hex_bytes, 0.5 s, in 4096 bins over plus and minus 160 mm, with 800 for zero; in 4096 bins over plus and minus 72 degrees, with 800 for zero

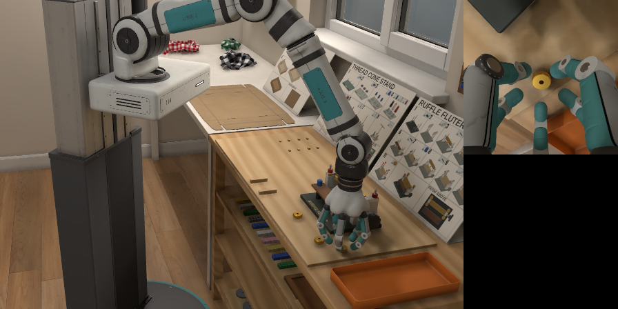R 297 749 1200, 0 100 0, 22 0 -98, 46, tips 0 -31 146, 30 -9 147, 18 25 147, -18 25 147, -29 -10 147. Base. Camera 792, 1 40 92, 100 -3 0

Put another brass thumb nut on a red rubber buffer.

8067FE8D5800800800D108008508067A78178017CB7B78018357B7801859822801800800800
